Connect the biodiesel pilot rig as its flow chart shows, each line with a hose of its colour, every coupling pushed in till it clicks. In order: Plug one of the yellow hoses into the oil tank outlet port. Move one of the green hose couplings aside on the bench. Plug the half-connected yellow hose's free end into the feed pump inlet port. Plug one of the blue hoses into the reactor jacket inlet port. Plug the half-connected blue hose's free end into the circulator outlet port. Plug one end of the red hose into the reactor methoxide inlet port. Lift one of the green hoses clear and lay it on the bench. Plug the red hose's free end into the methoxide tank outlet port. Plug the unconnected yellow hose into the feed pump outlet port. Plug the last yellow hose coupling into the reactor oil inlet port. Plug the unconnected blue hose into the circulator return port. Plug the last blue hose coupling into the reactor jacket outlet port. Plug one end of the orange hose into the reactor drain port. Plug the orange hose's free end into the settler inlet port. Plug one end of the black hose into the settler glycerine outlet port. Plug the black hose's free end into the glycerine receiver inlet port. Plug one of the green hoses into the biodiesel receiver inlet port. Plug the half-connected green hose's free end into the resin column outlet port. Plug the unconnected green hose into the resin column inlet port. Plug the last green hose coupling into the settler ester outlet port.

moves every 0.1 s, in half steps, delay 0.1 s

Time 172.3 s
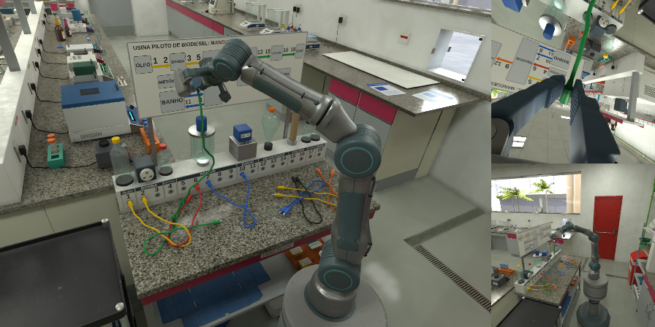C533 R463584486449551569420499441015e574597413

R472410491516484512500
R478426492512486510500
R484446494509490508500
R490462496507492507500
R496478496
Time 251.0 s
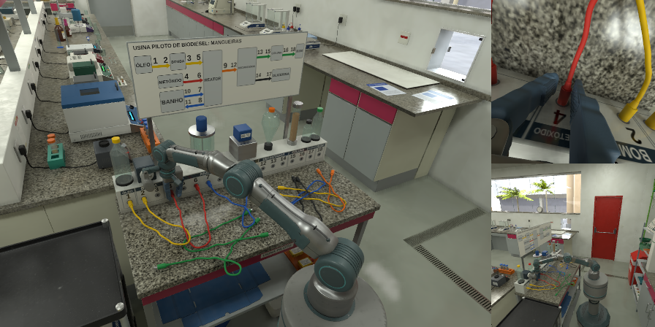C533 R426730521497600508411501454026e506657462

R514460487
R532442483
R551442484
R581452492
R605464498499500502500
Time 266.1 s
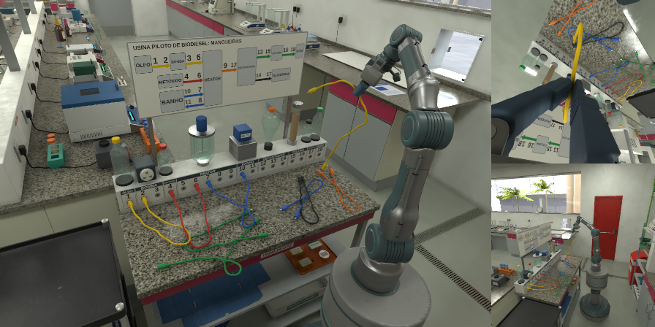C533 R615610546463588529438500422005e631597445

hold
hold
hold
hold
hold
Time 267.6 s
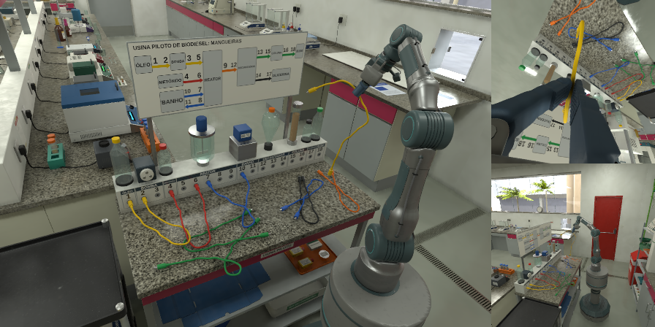C533 R615610546464588529438500422005e631597445

R483506498500502500500
R463518499499502498500
R439530498499502496500
R425536496497504497500
R418538497497504497500
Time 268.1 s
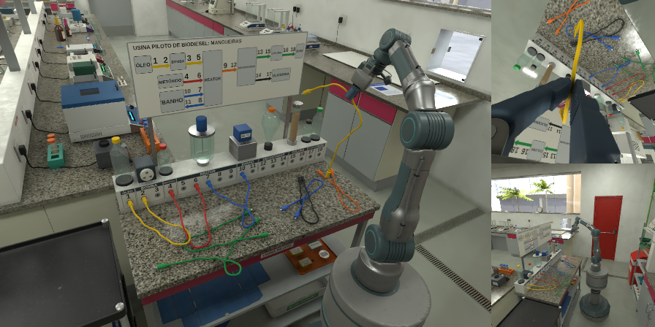C533 R606615547466590528436500423005e630597443

R418540498497504497500
R419540498497504497500
R418540496497504497500
R418540497497502497500
R419542497497502497500
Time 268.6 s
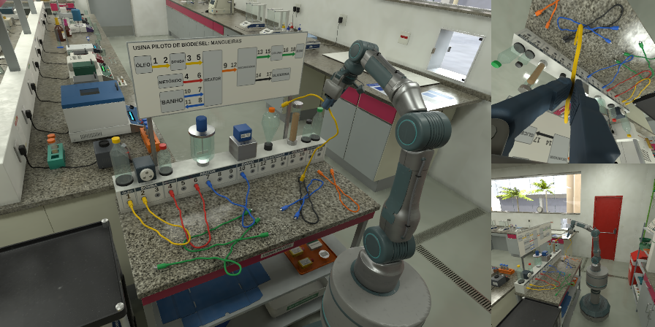C533 R585626547471592527433501426005e628597443

R421544495496504498500
R425546492495504497500
R431550484495506494500
R440558474495506494500
R454564461493508493500
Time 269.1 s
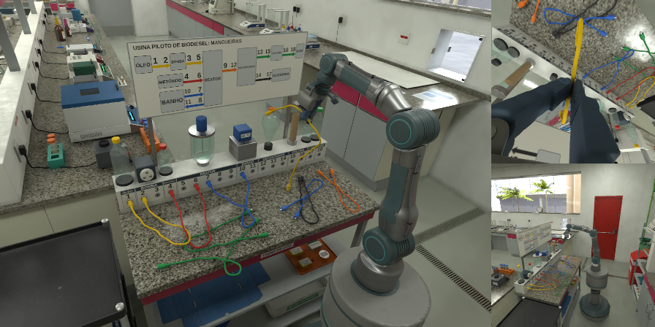C533 R566640545477594524430501429005e623597447

R469568452492508494500
R479568448490508493500
R486564448490508493500
R491564448490508493500
R490564448490508493500
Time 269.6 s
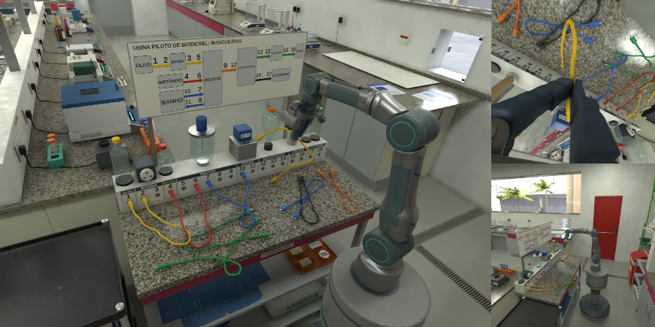C533 R558657533485597518425500434005e622597445

R489564448491508492500
R486566454491510492500
R485568459491510495500
R482570465491510495500
R479572472492510497500
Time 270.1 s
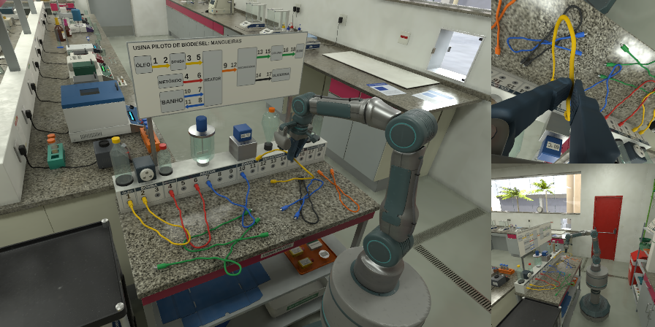C533 R554675522492599511419500441005e621597444

R475574480495510496500
R474574489495510497500
R473574494496510499500
R474574493497508501500
R480574487496508502500
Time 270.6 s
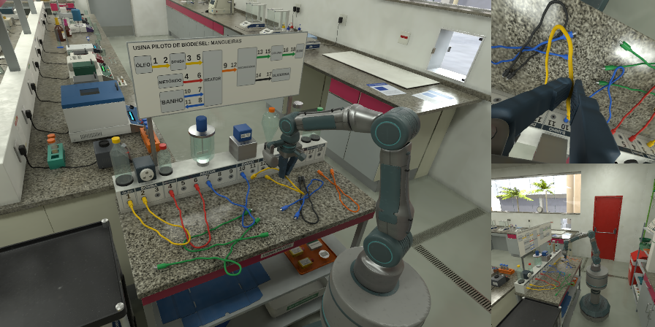C533 R547695518497600506414500449005e613599450

R490574478496506502500
R500572472497506505500
R509570464499504506500
R513568459498504508500
R514568458496504507500
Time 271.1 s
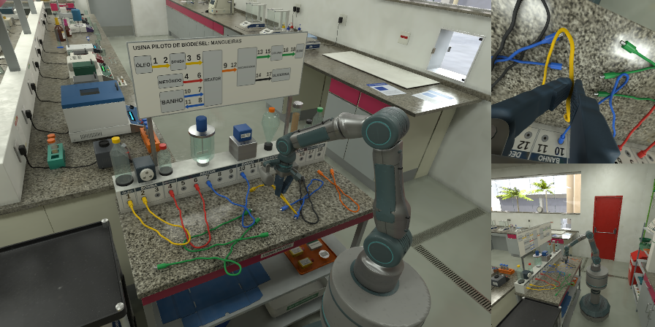C533 R546715512494600504412497453005e608601454

R515566460496504507500
R512562464497502505500
R512552468497502505500
R510538476498502504500
R509526482498502504500
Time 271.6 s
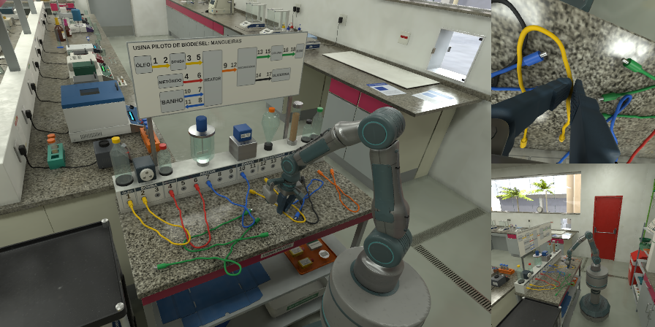C533 R548732503489599501411491456005e606602456

R505512489
hold
hold
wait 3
R504496500
hold
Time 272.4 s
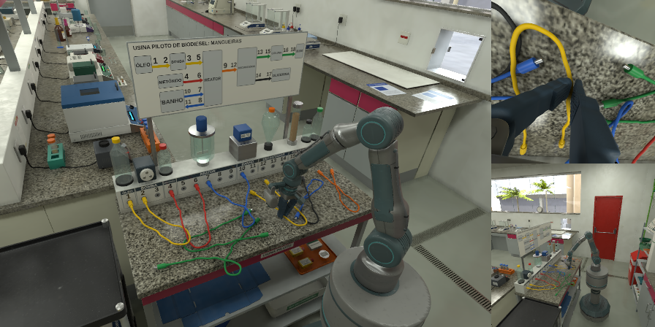C533 R549734501488599500411490456005e605602456

hold
hold
R499498497502500501540
R494498495502500501540
R488496492500500500540
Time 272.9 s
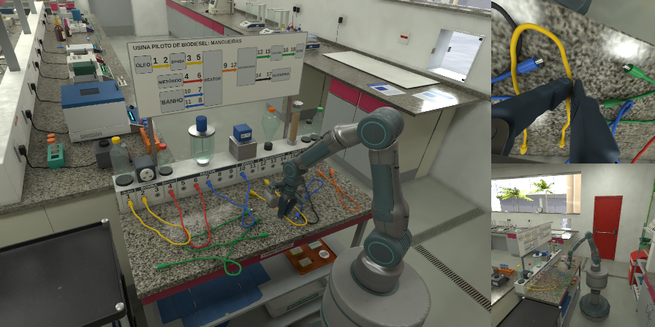C533 R549734501488599501411490456006e605602456

R487496491500500500535
hold
hold
R502496501
hold
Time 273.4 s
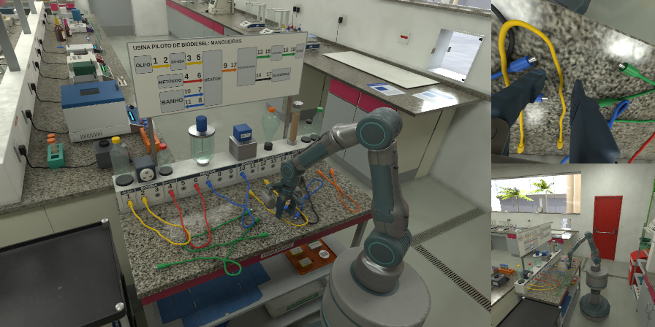C533 R547734500488599501411490456047e604602456

hold
hold
R503476499
R505456503
R512444515
R523448534499500502500
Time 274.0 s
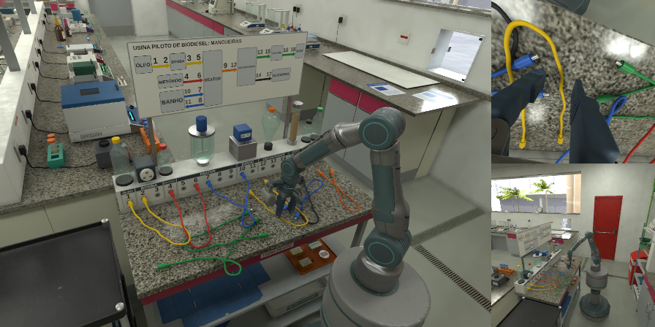C533 R547730500488599501411490456047e607601454

R539462564
R554476588499500502500
R564484604497500501500
R568484610499500502500
R568484613499500502500
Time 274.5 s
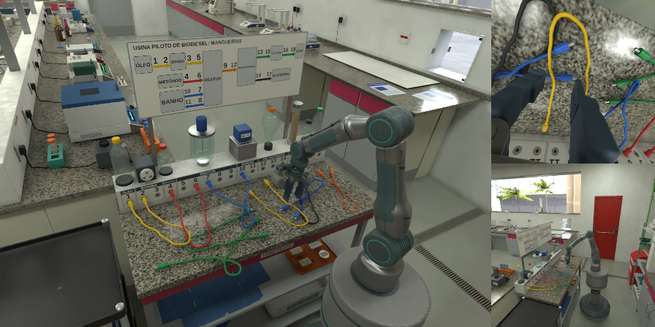C533 R557721518486599500411487456047e612601457

R570484614
R570486614499500502500
R568486613
R568486613501502503500
R567486611
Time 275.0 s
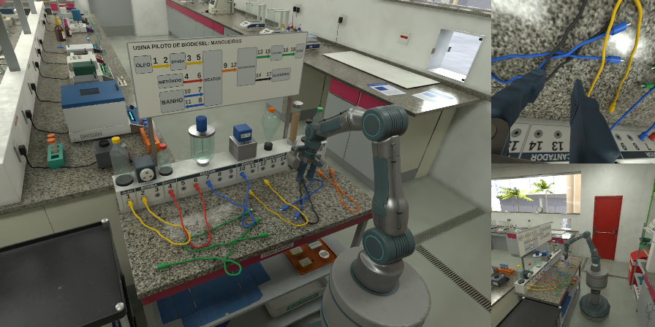C533 R574717547483599498411484456047e615606473

R563486601502500501500
R555488590502500501500
R545490574
R535492560500500500500
R525492544
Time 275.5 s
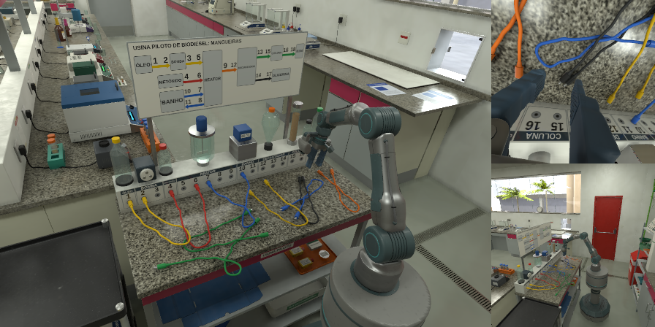C533 R589714573481598498412482457047e619613489

R519494530
R510496512502500501500
hold
R499498497
hold
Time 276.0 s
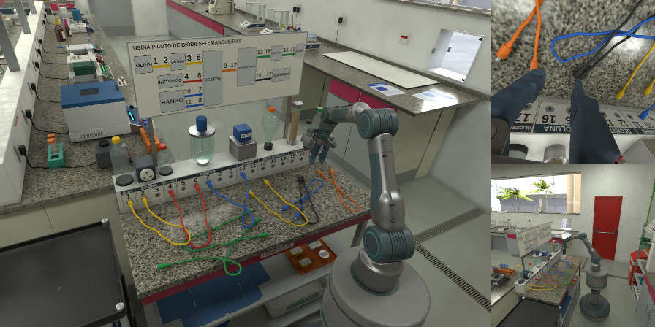C533 R594713580481598497412482457047e620617494

hold
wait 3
R497498496
hold
hold
hold
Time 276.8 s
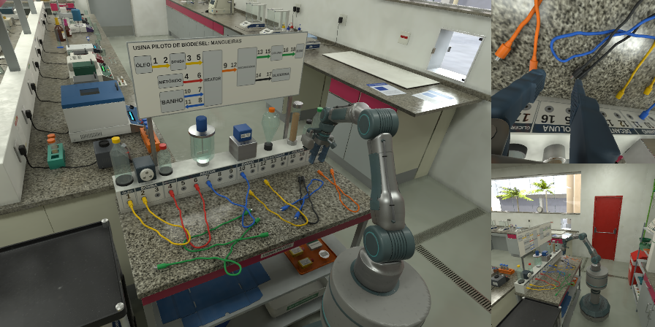C533 R593714580481598498412482457047e620617493

hold
B499506500
B498517500
B496531500
B495543500
B494553500
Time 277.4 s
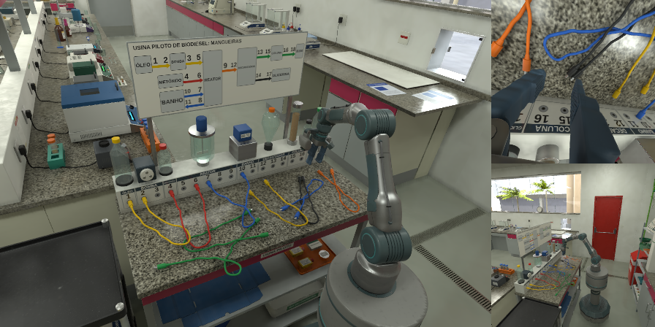C533 R588714577481598498412481457047e614617490

B493560500
B492565500
B492567500
B492566500
B492562500
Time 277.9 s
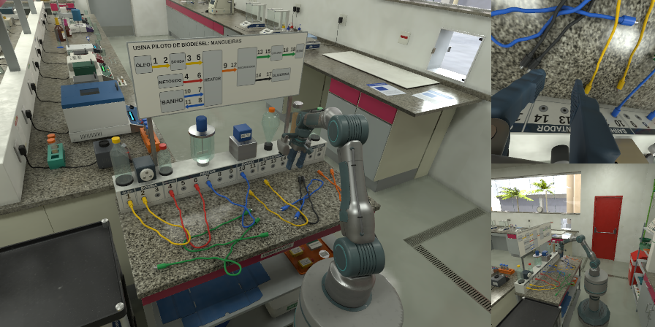C533 R560713563481598498412482457047e587617477

B493556500
B494547500
B496536500
B498523500
B499510500
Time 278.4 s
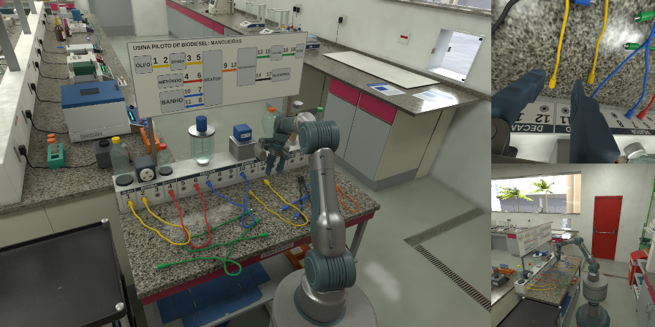C533 R535713551481598498412482457047e563617465

hold
hold
hold
hold
hold
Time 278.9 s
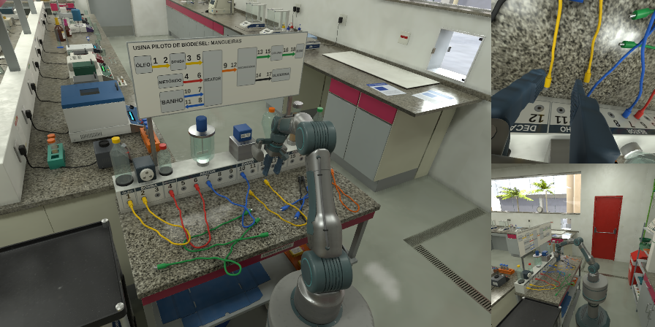C533 R533714550481598498412482457047e560617464

hold
R487500482502494501479
R470502462504490502500
R454504446505484503500
R449506440505482503500
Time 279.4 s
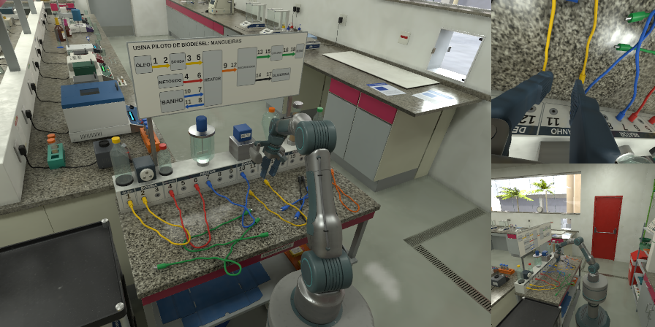C533 R529714545480598498414482452026e559615461

R454520445505484503500
R464536456505486503500
R479554474
R491566489
R498566496
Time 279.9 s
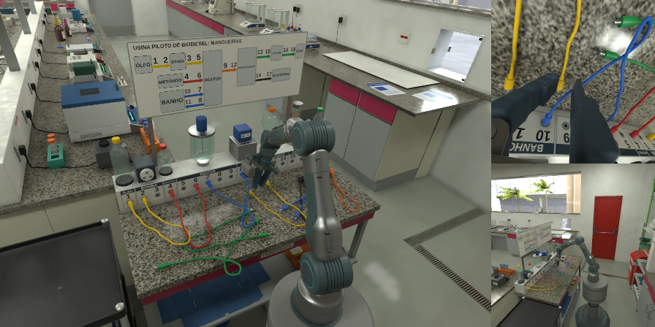C533 R520724535478598500420482442026e556612456

R500558497
R500546497
R501540498
R501528498
R501520498
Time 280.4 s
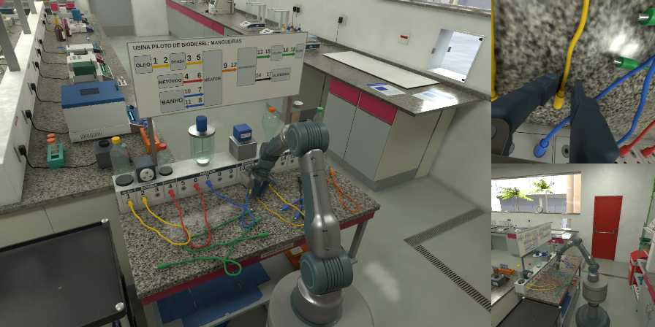C533 R520738535478598499420482442026e554617462

R500510497
hold
hold
R501496498
R500496500
R495496506
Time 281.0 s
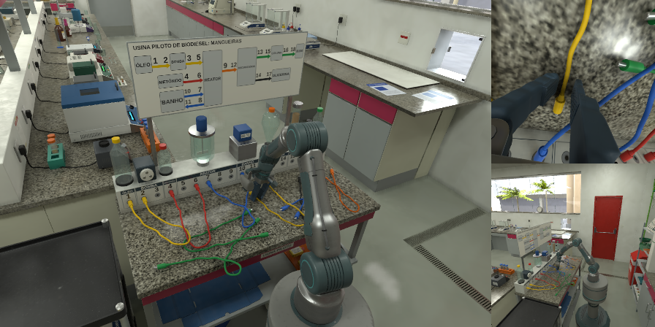C533 R520740535478598500420482442026e554618463

R487498515
R483498520
R486500519
R491500513
R494502508
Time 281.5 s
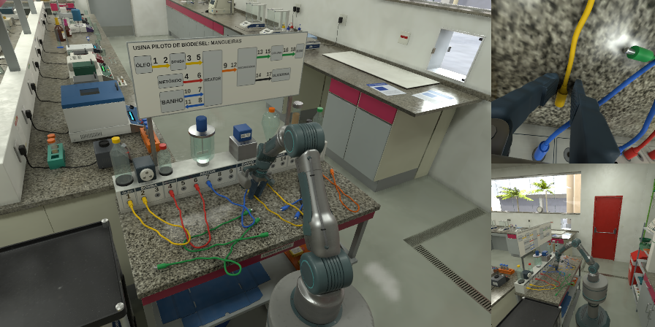C533 R517740539478598499420482442026e552620466

hold
R498500503
hold
hold
hold
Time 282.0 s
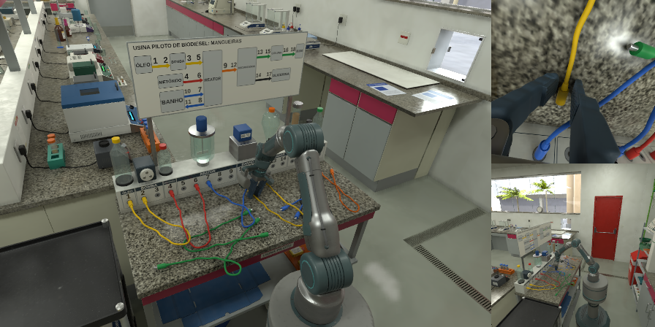C533 R516740540479598500420482442026e552621467

R498500499500500500494
hold
hold
R500500500
R500500500499500502500
R500500500495500506500
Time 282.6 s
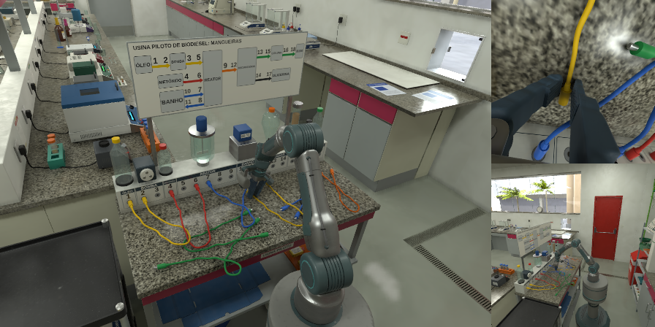C533 R516740540479598499421483442020e551621467

R500500500493500512500
R502500501494500511500
hold
hold
R500500500
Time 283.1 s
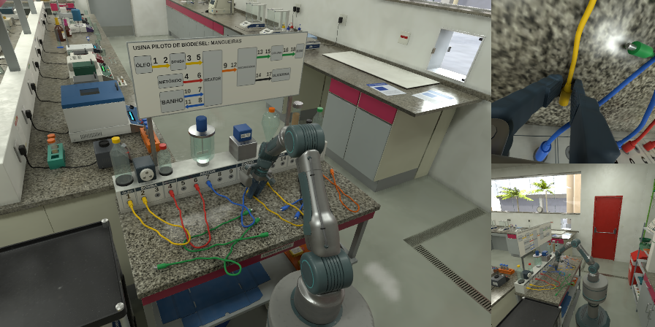C533 R516740540473596495422475442019e553622469

R500500500500502500490
R500500500500502500490
R500500500500500500481
hold
hold
hold
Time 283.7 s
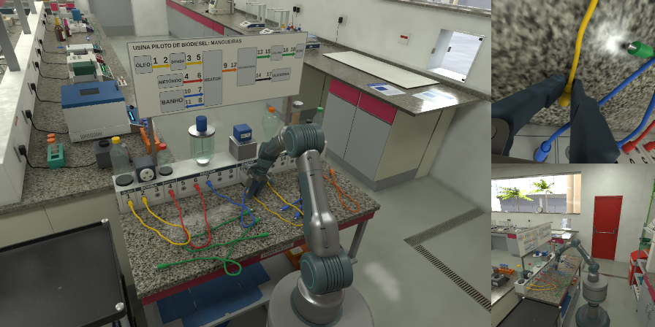C533 R516740540473596495422475442015e553622469

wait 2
R513496482
R526492465
R536484452
R534470451
R525448456
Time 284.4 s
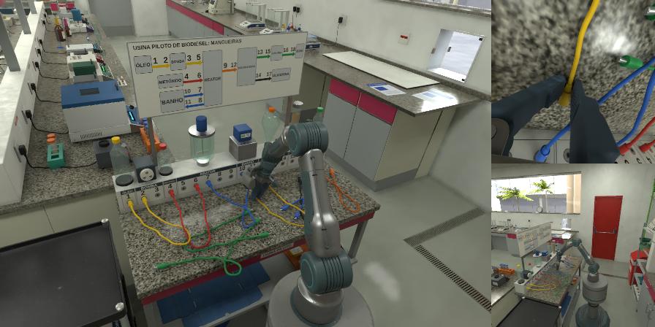C533 R520739534473596496422475443015e556618464

R511426461498502499500
R493410445498504499500
R480402426498506499500
R467404412500506500500
R453410409499506502500
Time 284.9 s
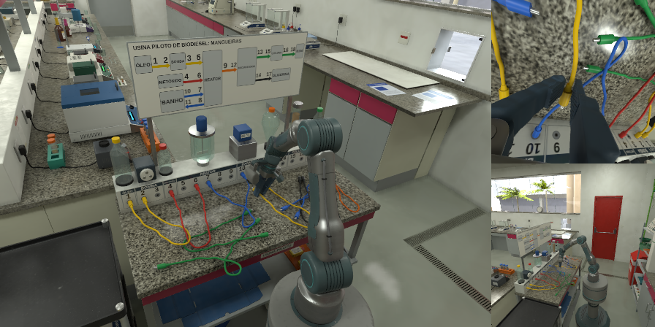C533 R522723523473596496421475444015e559606446

R434426412497506501500
R416442416497506501500
R399462421497506501500
R389476426499504502500
R382486433499504502500
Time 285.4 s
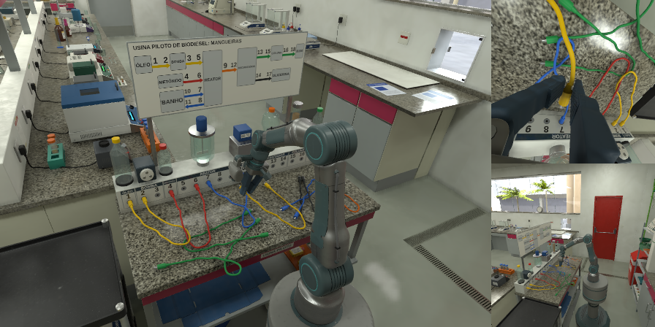C533 R504704499473596498417476450015e560599425

R380490435
R380492436498504503500
R380492437
R377496441499504502500
R375504452501504498500
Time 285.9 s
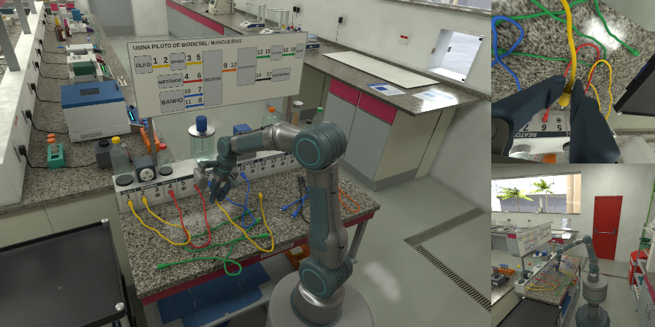C533 R474701483473596499415476452015e552600422

R373518477503504495500
R376532503504502493500
R387548533506502489500
R400558555508502486500
R411562570508502484500
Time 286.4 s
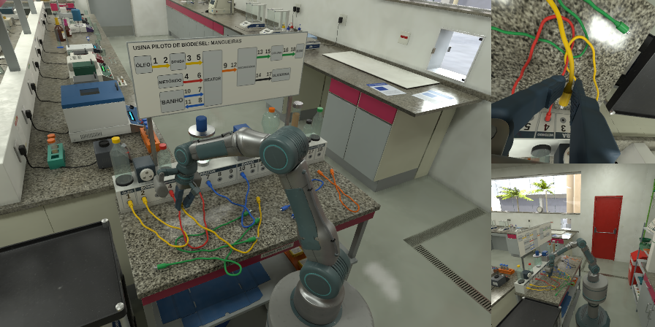C533 R443707480481598502413484454015e529609430

R420564575508502484500
R431560575508502489500
R442554569506502492500
R455544560505502496500
R467536551504500497500
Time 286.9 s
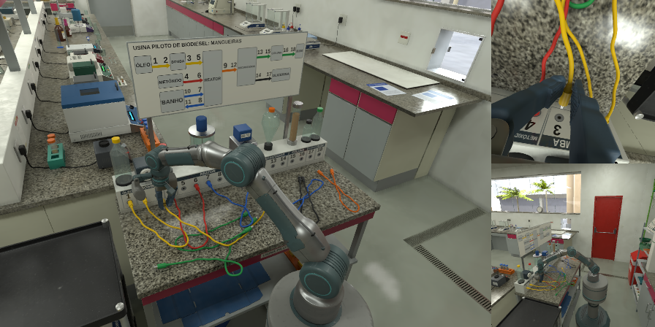C533 R423723498494600508411498455015e504633445

R480524539
R489514526
R496506512
hold
hold
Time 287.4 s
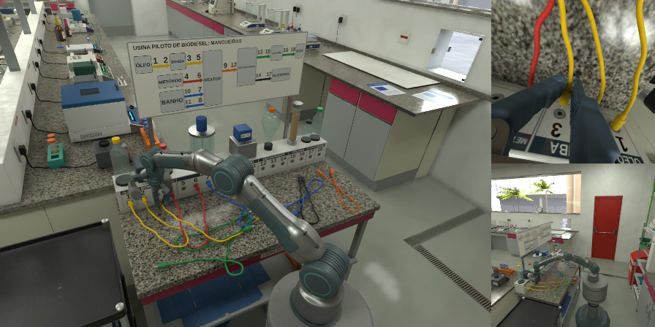C533 R417730507496600509411500455015e498645451

hold
hold
hold
R500494504498502499500
R498492508
R496492512498502499500
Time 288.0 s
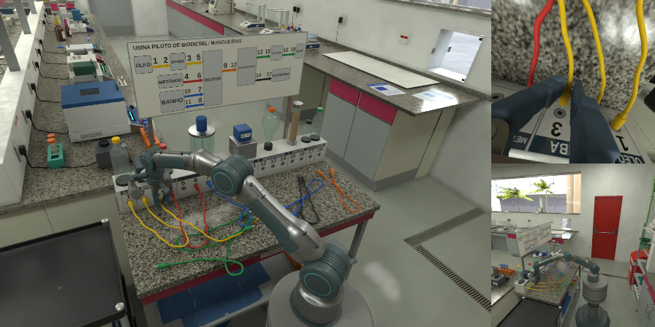C533 R417729508496600508410500456015e497645451

R496494513
R496496513
R496498513
R496496513
R495498515
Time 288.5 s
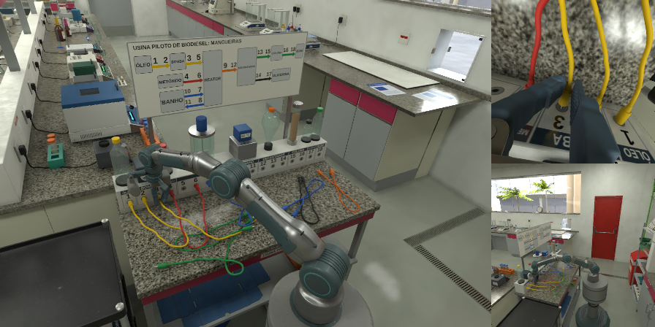C533 R415729511497600507410500456015e495651453

R493498519
R493498519
R493498519
hold
R499496506
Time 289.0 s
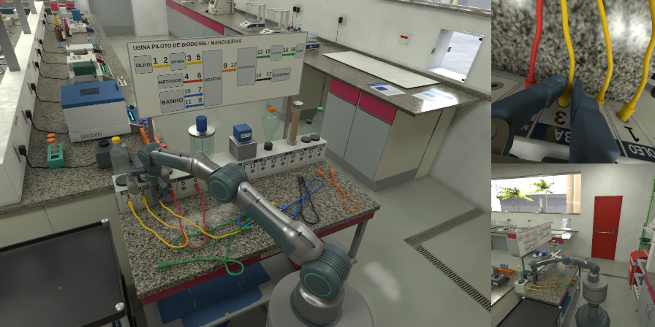C533 R414729513497600507410500456015e493657456

R500496504
R501496503
hold
hold
R501496503502500501512
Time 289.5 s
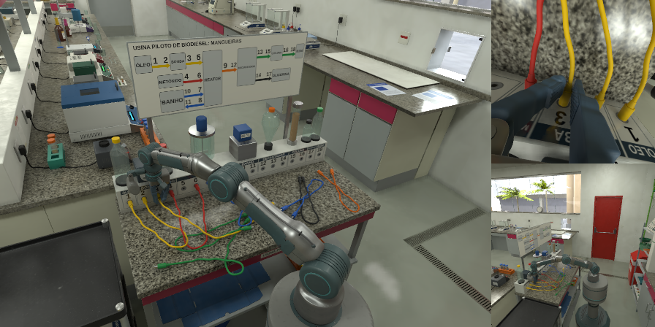C533 R414729513497600507410500456015e494656455

R502496501
R500496500
R499496497
hold
hold
hold
